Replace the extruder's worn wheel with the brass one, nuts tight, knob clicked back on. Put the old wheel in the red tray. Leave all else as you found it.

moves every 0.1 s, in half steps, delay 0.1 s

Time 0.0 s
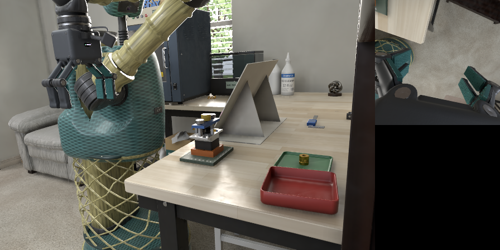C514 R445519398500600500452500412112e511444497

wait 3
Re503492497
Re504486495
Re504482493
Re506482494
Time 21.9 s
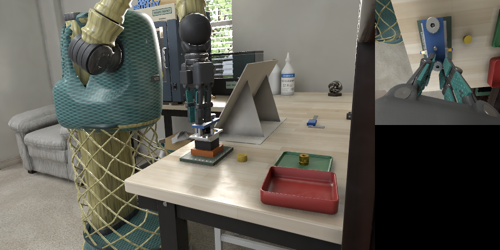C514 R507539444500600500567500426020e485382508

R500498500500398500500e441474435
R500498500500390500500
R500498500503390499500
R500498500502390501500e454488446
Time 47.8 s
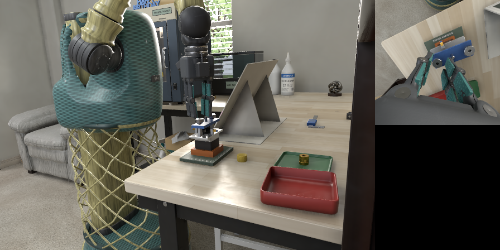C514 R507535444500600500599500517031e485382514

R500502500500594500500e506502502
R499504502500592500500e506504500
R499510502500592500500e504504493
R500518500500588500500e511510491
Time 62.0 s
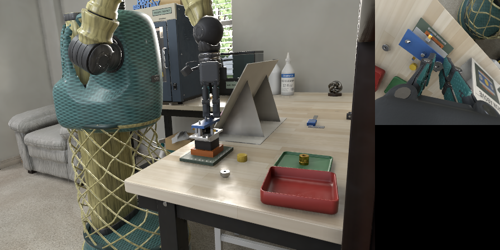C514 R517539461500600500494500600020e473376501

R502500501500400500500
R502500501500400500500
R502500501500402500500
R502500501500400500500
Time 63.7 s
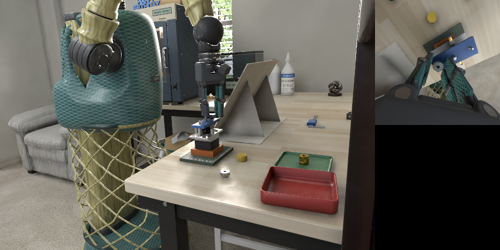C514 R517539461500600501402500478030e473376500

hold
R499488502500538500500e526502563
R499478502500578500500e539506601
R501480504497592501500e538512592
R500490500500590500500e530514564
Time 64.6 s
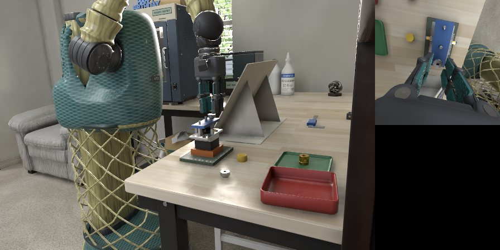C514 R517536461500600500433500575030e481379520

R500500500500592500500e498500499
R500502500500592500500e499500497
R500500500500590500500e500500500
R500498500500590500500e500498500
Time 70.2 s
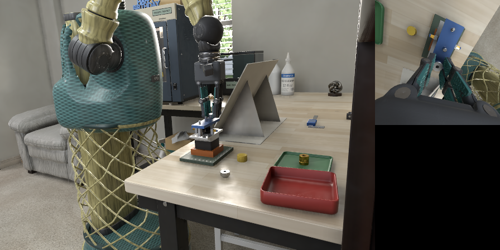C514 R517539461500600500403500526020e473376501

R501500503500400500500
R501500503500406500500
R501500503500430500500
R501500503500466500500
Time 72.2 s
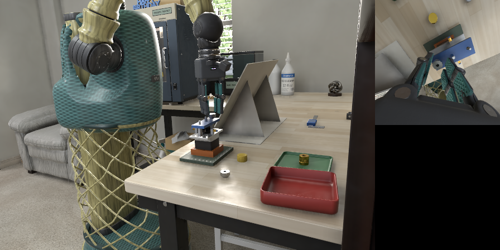C514 R517536461500600500400500494031e477377512

R500498500500602500500e530514556
R500500500500592500500e512506521
R498498499500588500500e504502508
R500500500500588500500e501500503
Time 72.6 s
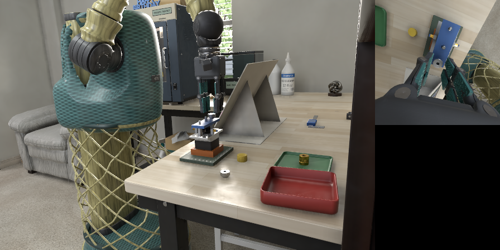C514 R517535461500600500422500562031e481379520

R502500501500588500500e497498497
R500500500500588500500e497498497
R500500500500590500500e498498499
R500500500500588500500e501500503
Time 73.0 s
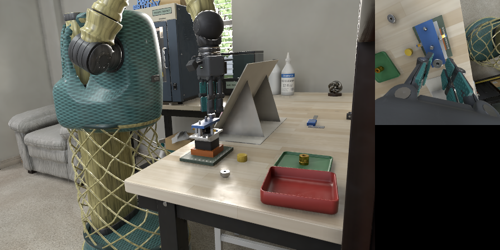C514 R517535461500600500478500598031e481379520

R500500500500588500500e500498500
R500498500498588499500e498498499
R499498502498590499500e499498502
R499500502501588498500e501500503
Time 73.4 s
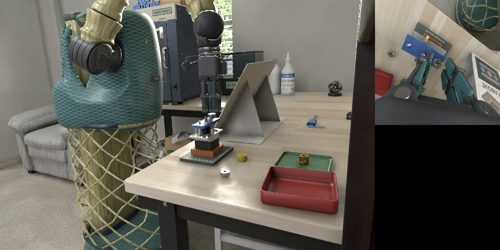C514 R517535461500600499543501590031e481379520

R500500500501588498500e499500497
R500500500500590500500e499500497
R500500500500588500500e500500500
R499500502500588500500e501502503
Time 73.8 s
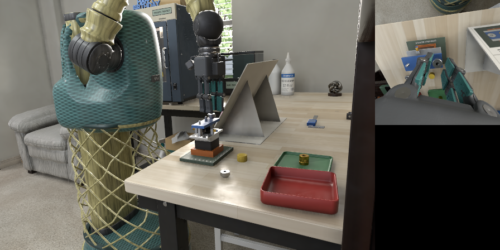C514 R517535461500600500590500544031e481379520

R500500500500590500500e500500500
R500500500500588500500e501500498
R500500500500588500500e500500500
R500498500500590500500e500500500
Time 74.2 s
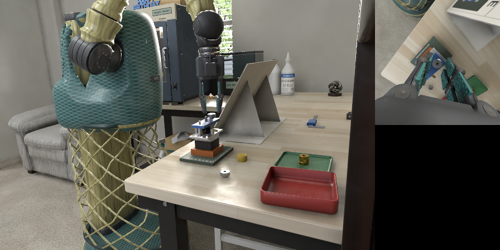C514 R517535461500600500598500478031e481379520

R502498501500590500500e499498497
R500500500501588498500e499498497
R500502500501588498500e502502501
R499502502500588500500e502502501
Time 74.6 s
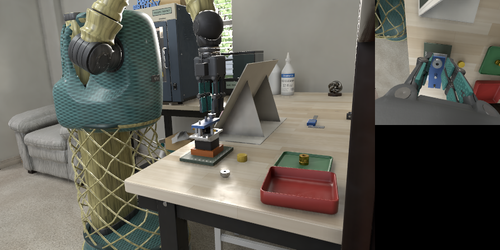C514 R517535461500600500556500417031e481379520

R499506502500588500500e503502497
R500514500500590500500e510506495
R500520500500584500500e514510490
R500514500500552500500e507506490
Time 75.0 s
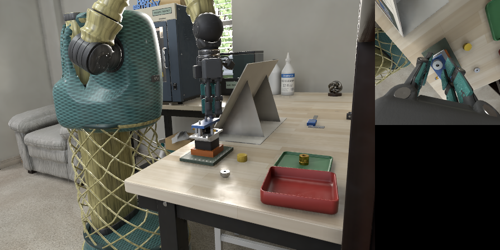C514 R517538461500600500501500400031e483380519

Re502502494
R499500502500502500500
hold
R500500500500500500481
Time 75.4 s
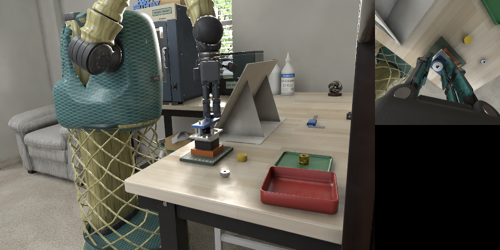C514 R517539461500600500494500400031e483380518

hold
hold
hold
R502498501500492500500
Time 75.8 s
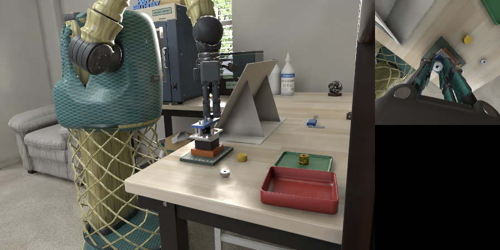C514 R517539461500600500494500400020e483380518

R502498501500462500500e484490472
R502498501500430500500e478488464
R500498500500414500500
R500498500500410500500
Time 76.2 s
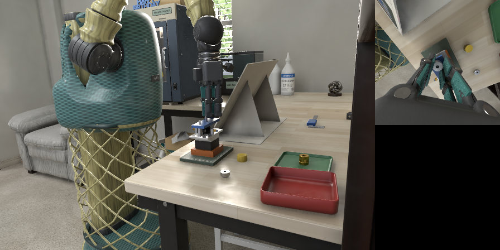C514 R517539461500600500537500407020e479378512

R500498500500408500500
R500498500500404500500
R502498501500400500500
R502498501502400501500
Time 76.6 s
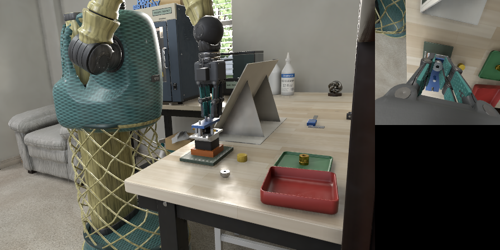C514 R517539461500600500589500455020e474376502

R502498501502398501500
R502498501500400500500
R500498500500400500500
R500498500500398500500
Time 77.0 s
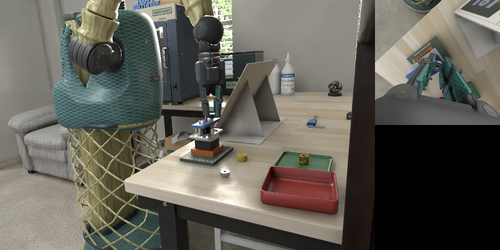C514 R517539461500600500596500529020e473376501

R500498500500398500500
R500498500500400500500
R500498500500398500500
R500498500500398500500
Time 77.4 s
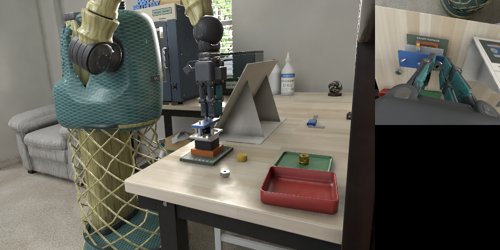C514 R517539461500600500548500587020e473376501

R502498501500398500500
R502498501500400500500
R502498501500400500500
R500498500500400500500
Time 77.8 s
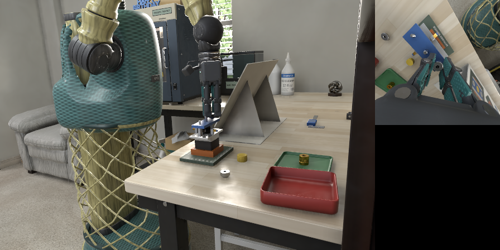C514 R517539461500600500474500597020e473376501

R500498500498400499500
R502498501498398499500
R502498501500400500500
R502498501500400500500
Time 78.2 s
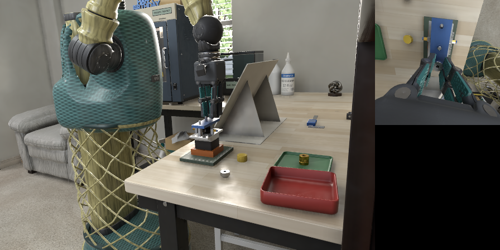C514 R517539461500600500410500544020e473376501

R502498501498398499500
R502498501498398499500
R502498501500402500500
R502500501500406500500
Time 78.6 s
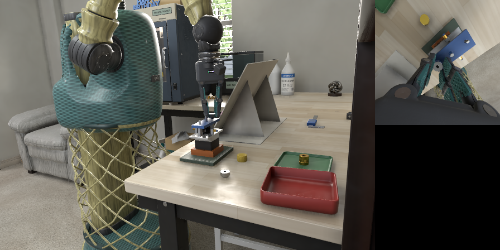C514 R517539461500600500402500479020e473376501

R502500501498430499500
R502500501500466500500
hold
hold
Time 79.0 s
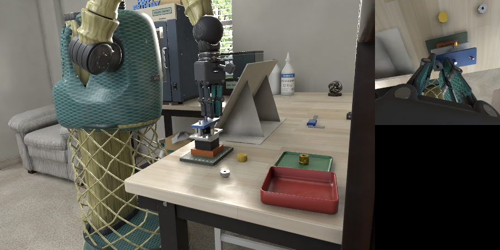C514 R517539461500600501414500449020e473376501

R502500501498500499510
hold
hold
hold
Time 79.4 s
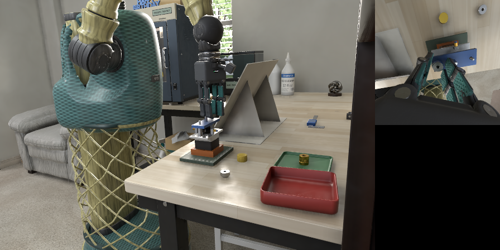C514 R517539461500600500414500449030e473376501

hold
hold
R499488502500538500500
R497478501500578500500
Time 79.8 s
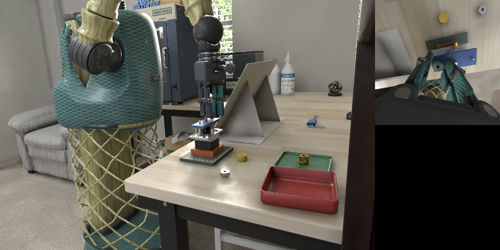C514 R517538461500600500409500459030e474376504

R499480502500598500500
R501490503500604500500
R501498498500600500500e531516554
R500500500500592500500e512508521
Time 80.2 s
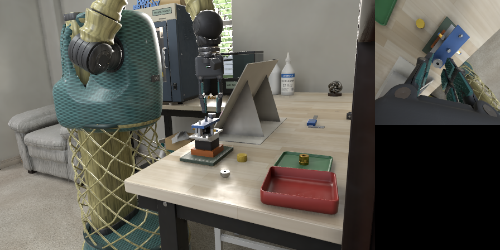C514 R517535461500600499406500533030e480378520

R498500499501588498500e503502505
R500500500501588498500e499498497
R502500501500588500500e499498496
R500500500500588500500e500500500
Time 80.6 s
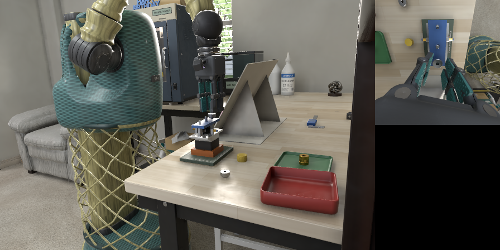C514 R517535461500600500446500584030e481378520

R500498500500590500500e501502503
R499498502500590500500e498500499
R500500500500588500500e499498497
R500500500500588500500e501500498
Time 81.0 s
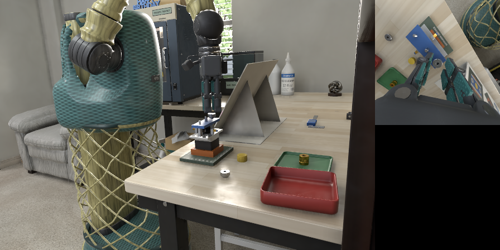C514 R517535461500600500511500599030e481379520

R500500500500590500500e499498497
R499500502501590498500e498500499
R500500500501588498500e500500500
R500498500500588500500e499500502
